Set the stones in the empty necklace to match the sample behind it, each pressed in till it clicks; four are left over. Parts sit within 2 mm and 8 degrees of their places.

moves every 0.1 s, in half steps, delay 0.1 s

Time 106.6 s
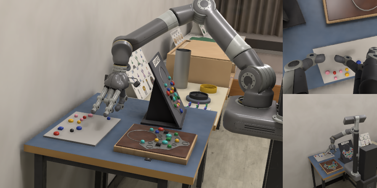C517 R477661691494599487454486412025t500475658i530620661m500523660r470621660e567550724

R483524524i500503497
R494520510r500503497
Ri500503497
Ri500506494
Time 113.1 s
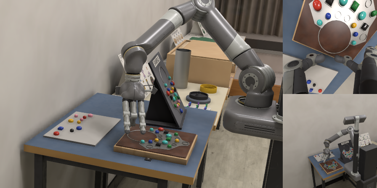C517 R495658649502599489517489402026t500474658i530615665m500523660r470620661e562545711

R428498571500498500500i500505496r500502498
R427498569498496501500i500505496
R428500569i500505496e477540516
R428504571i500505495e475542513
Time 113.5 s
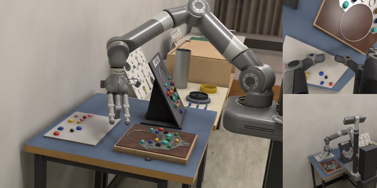C517 R479657664503599488520488403026t500474658i530620661m500523660r470624657e558552715

R428506571501498502500i500504496
R428508569i500504496
R429512568500498500500i500503497
R430518565498498501500
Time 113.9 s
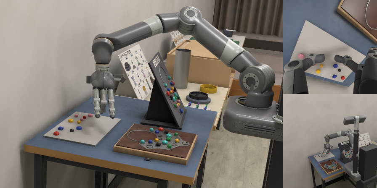C517 R463658680503599488521487403026t500474658i530621661m500523660r470624657e551561717

R435522563498498501500
R448526552i500503497
R462530535
R479526520i500503497
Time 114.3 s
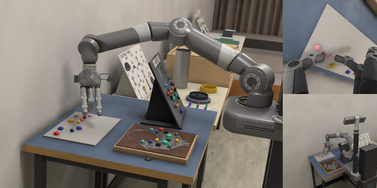C517 R449663693504599486523485404026t500474658i530619662m500523660r470624657e543574714

R491520509i500503497
R496510502501498502500i500506494
hold
hold
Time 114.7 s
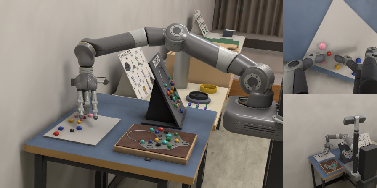C517 R446667696504599486523486404026t500474658i530617663m500523660r470624657e540579713

hold
R499512498t500505500m500495500
R499526498
R499524498t500505500m500495500
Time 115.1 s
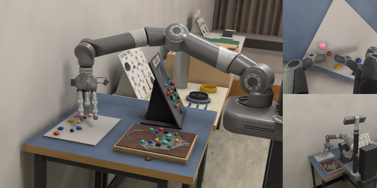C517 R446668696503599486524486404024t500475658i530619662m500522660r470624657e540579713

R499514498t500504500m500495500
Rt500503500m500495500
Rt500503500m500495500
R501500502t500504500m500494500
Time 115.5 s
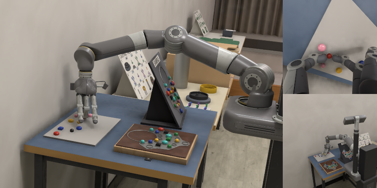C517 R446672695503599486524486404013t500480658i530619662m500516660r470624657e540581713

Rt500504500m500495500
Rt500500499m500498499
Rt500501498i500504497m500496497r500496503
R500500500i500501499r500493506
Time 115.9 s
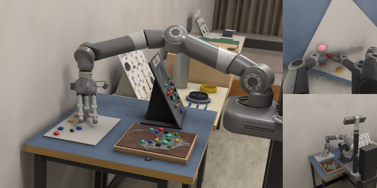C517 R446672695503599486524486404008t500482659i530619662m500513662r470624657e540581713

R502488499t500503498i500499500m500495497e503498505
R504476495i500497502r500494505
R519466488t500503499i500494504r500493505
R535460475500498500500i500493505r500494504
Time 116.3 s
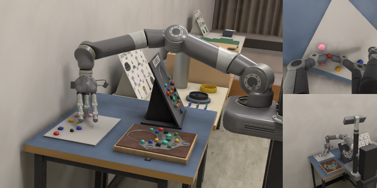C517 R447669695503599486523486404008t500481658i530618662m500513661r470617663e540580713

R557460462500494500500
R573468449500492500500
R580476445500492500500e548440523
R582480444499492498500i500499501r500499501e546448519
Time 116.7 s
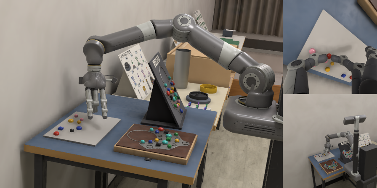C517 R458662687503599487527487405008t500481659i530612667m500513661r470612667e549567717

R582486444499492498500e542454512
R582488442499492498500
R582492442499492498500
R582494444499492498500
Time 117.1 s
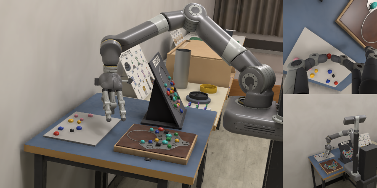C517 R476658674504599488533487406008t500481659i530611668m500513661r470611667e558555720

R581496443499492498500
R582496442499492498500e530470501
R582498442497492499500e527474500
R583502444497494499500e524474494
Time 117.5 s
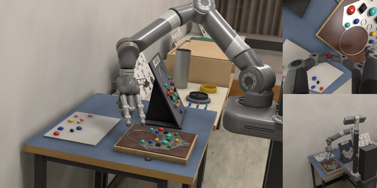C517 R494657661504599488538487408008t500481659i530611668m500513660r470611668e566547719

R583504444499492498500
R581506443499492498500
R579510444499492498500
R575514448499492498500
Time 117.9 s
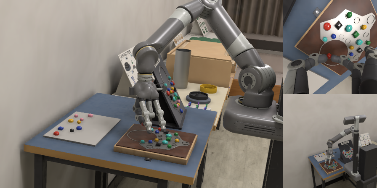C517 R513658649505599488543487411008t500481659i530611668m500513660r470611668e571540717

R563518456499494498500
R547520469499496498500
R527520482
R511518495
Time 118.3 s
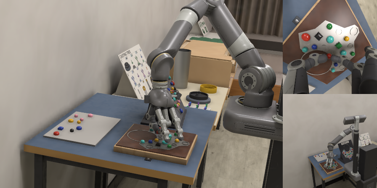C517 R526662639506599488547487413008t500481659i530611668m500513660r470611668e571537712

R502510499
hold
hold
hold
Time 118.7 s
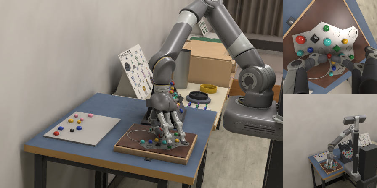C517 R528665638507599488547486413008t500481659i530611668m500513660r470611668e570538712

R497506499t500506497m500492496
R496510497t500510495i500498501m500486492r500498501
R497512499t500513492i500495503m500480488r500494504
R500512500i500492505r500492505
R502514499505500504500i500492505r500492505
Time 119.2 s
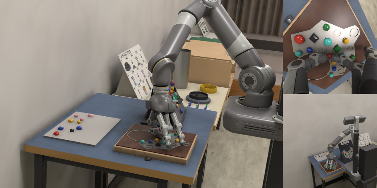C517 R527666638507599488547486413008t500482658i530609669m500513661r470609669e568539712

R502520499509500504500t500513493i500492504r500493504
R501520497508500503500r500495503
Ri500496502r500496502
R500518500i500494503
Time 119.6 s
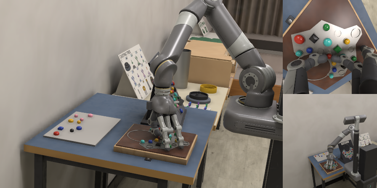C517 R527667638504600492547491412008t500481658i530601673m500513660r470601674e568537708

hold
R500516500t500510495i500496502m500484492r500498501
R500506500t500503499i500499500m500494498r500499500e496506502
R496492502t500499500i500501500m500501500r500501500
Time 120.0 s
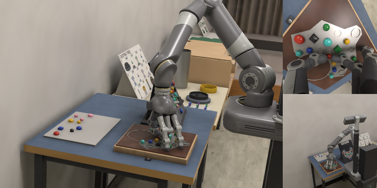C517 R527667638504600492547491412008t500481658i530600674m500513660r470601674e568537708

R480476513500506500500t500498500m500502500
R457466529500512500500t500496500m500503499
R433468546500520500500t500492500i500508495m500509500r500508495
R417476556500526500500t500494500i500514491r500512492
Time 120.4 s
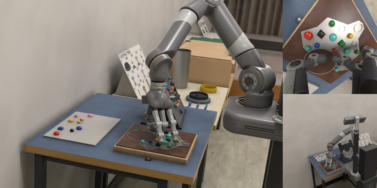C517 R521662642504600491542491410013t500479658i530601674m500516660r470602674e571537710

R409484560500528500500i500515490r500513491
R409488560497528499500t500499500i500514489m500503500r500513490
R409492560498528501500i500510492r500511491e479528520
R409494560500528500500i500507494r500508493
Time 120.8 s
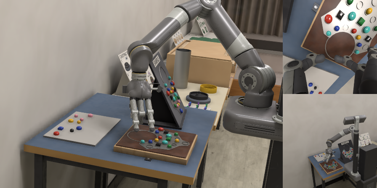C517 R501658655503599489522489403025t500474657i530619662m500523660r470618663e569541714

R409496560500528500500i500504497r500505496
R410498560501526502500
R408498561499526503500
R408500561499528503500
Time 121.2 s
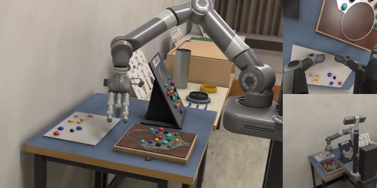C517 R481657669501599488501488401026t500474658i530625657m500523660r470625657e563548716

R410504560500528500500e462546501
R410506560501528502500e459550499
R410508560499528503500
R411510559499528503500
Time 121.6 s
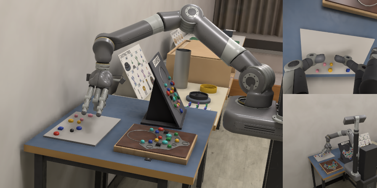C517 R461658682498599488479487403026t500474658i530625657m500523660r470625657e554558716

R412516557499526503500
R417522552499524503500
R433528544501520502500
R449530533501516502500
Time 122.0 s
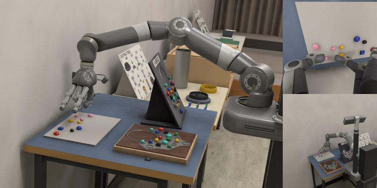C517 R442662695496599487461486409026t500474658i530624657m500523660r470625657e543572712

R472526519
R487520509502504504500
R495510503
hold
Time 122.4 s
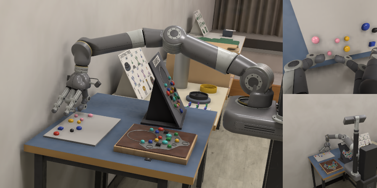C517 R436667698494599487456486411026t500474658i530624657m500523660r470625657e538581709

hold
hold
R500512500t500504500m500496500
R499526498t500505500m500495500
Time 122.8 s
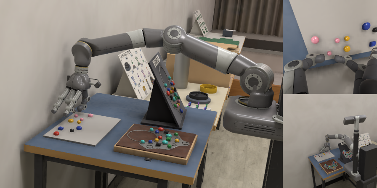C517 R436667698493599488456486411026t500474658i530624657m500523660r470625657e538581709

R498526496m500495500
R499514498t500504500m500495500
R500504500m500495500
Rt500503500m500495500
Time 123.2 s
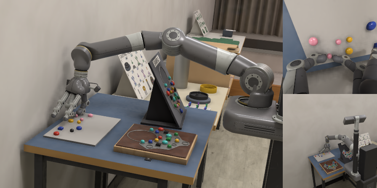C517 R436672698493599488456486411014t500479658i530624657m500517660r470625657e537583709

Rt500504500m500495500
Rt500504500m500495500
Rt500501500m500498500
Rt500501499i500499501m500497498r500498501
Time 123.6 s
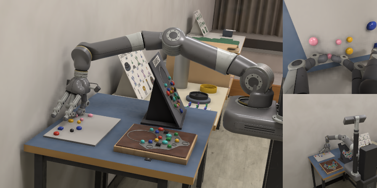C517 R436672698493599488456486411008t500482659i530624657m500513661r470625657e537583709

R500500500t500501498i500496503r500496504
R502488499t500502498i500495505m500495497r500493506
R505474497i500494505r500492506
R525464487500502500500t500503499i500493505m500496498e521462519
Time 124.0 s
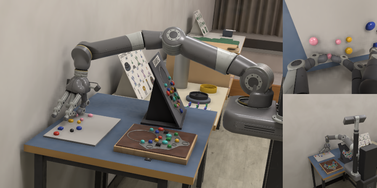C517 R436670698493599488456486411008t500481658i530620661m500513660r470619662e537582709

R546462476499504498500r500495503
R567464468500506500500i500495503r500496503
R581472461500508500500i500496503
R591478453499508498500
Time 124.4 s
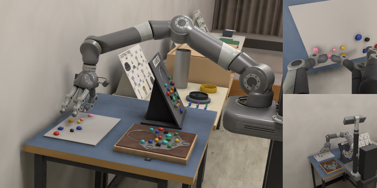C517 R448663692493599488453486413008t500481658i530613666m500513660r470612666e545570714

R595482453499508498500e561428518
R598486450499508498500e561434514
R600488450499508498500
R598490450499508498500
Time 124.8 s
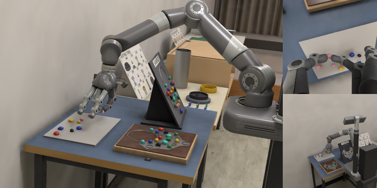C517 R469659681492599489447486416008t500482658i530611668m500513660r470611667e559553718

R597492448497508499500
R598494450499510498500
R599496451499510498500
R598498450498508496500e551456481
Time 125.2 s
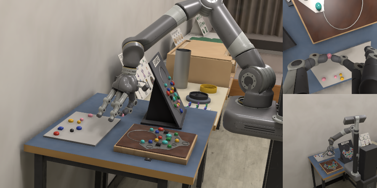C517 R490658670491599490441486421008t500482658i530611668m500513660r470611667e571539714

R598498450498508496500e549460477
R596500451499508498500e549458468
R598502450499508498500e548458462
R598504450499508498500e548460457
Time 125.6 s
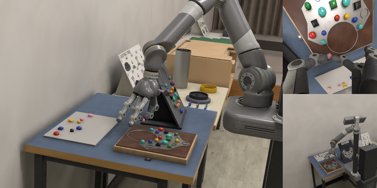C517 R512658659490599490436486425008t500482658i530610668m500513660r470611667e583528708

R596506451499508498500e549464455
R594510451499508498500e545470452
R591512453499508498500e541472452
R578516460499506498500e529480460
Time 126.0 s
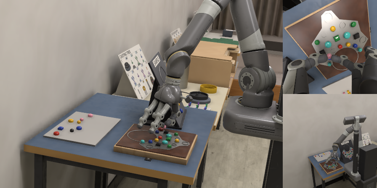C517 R533659648490599491431486429008t500482658i530610668m500513660r470611667e594520696

R560520469499506498500e516488469
R536520482e498498483
R516520492
R504514495
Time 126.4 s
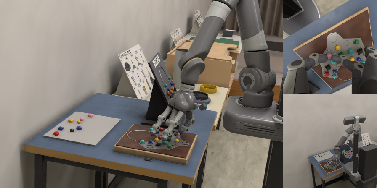C517 R545663643489599491428486432008t500482658i530610668m500513660r470611667e598517688

hold
hold
hold
hold
hold
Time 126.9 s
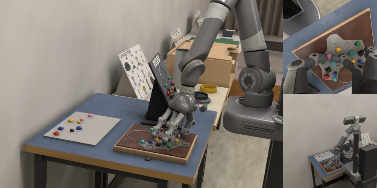C517 R545665642490599491428486432008t500482658i530610668m500513660r470611667e596517688

R498504501t500504498i500501499m500494497
R496508500t500507496i500499500m500488494r500499501
R497510499t500511494i500496502m500482490r500495503
R500512500t500513493i500492505m500480488r500493504
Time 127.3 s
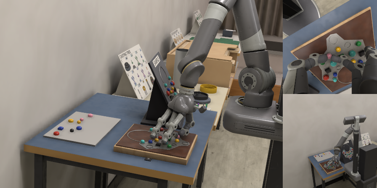C517 R544666642490599491428486432008t500482658i530610668m500513660r470611668e595518688

R500514500503500496500i500492505r500493504
R499520498507500492500i500492505r500492504
R497518499i500493504r500492504
R497518499504500495500
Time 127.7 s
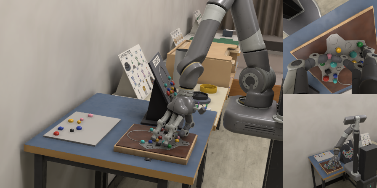C517 R545667642491599492428488431008t500482658i530602673m500513660r470604671e592518688

hold
Rr500491504
R498516501t500510496i500497502m500484492r500494503
R500506500t500503499i500499501m500494498r500498501
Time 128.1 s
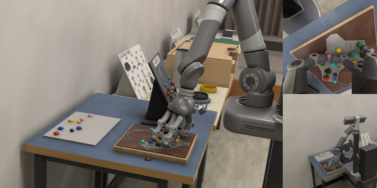C517 R545667642491599493428488431008t500481657i530601673m500513660r470603672e592518687

R496492502t500499500i500499500m500501500r500502499
R480478508t500498500i500500499m500502500
R458468519t500496500i500500499m500504500
R436470529t500493500i500508496m500510500r500506497
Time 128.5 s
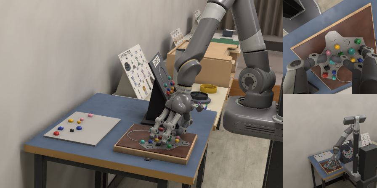C517 R541664643492600494428490431010t500480658i530600674m500514660r470604671e594518688

R418476538500500500500t500495500i500513492r500512493
R411482541i500515490m500506500r500514491
R409486542i500515489r500513490
R408490540
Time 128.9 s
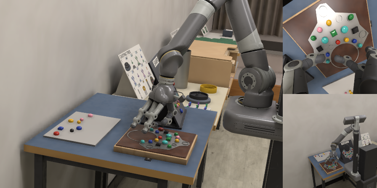C517 R524659652493600493428490431024t500475658i530614665m500523660r470617664e589521696

R409494542499500503500i500507494r500505495e457534538
R409496542r500503497e457536538
R409496542i500502498
R408496540499500503500i500502499
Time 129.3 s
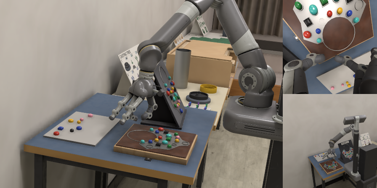C517 R503657661493599492428489431025t500474658i530623658m500523660r470623658e579529705

R408498541
R409500542
R409502542
R410504540499500503500
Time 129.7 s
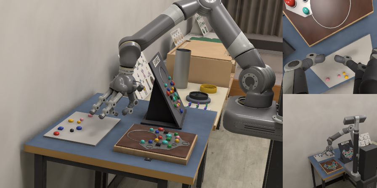C517 R483657670492599492428489431025t500474658i530625657m500523660r470624657e569538709

R408506540e452554516
R409510542500500504500
R411512541
R412516539
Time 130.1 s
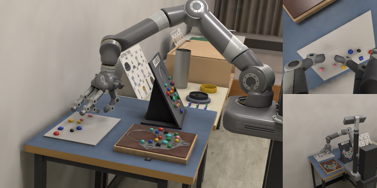C517 R463659679491599491428487431025t500474658i530625657m500523660r470624657e557550712

R417520536499502503500
R432526530
R451528523
R472524512
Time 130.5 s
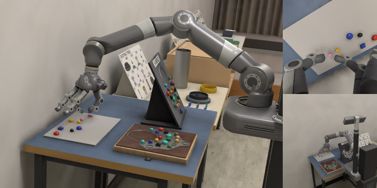C517 R447664687491599490428487432025t500474658i530625657m500523660r470624657e546564710

R488518504
R496510502
hold
hold
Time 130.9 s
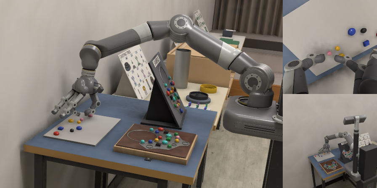C517 R444667688490599490428486432025t500474658i530625657m500523660r470624657e543568709

hold
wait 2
R499512498t500505500m500495500
R498524496
R498524496m500495500
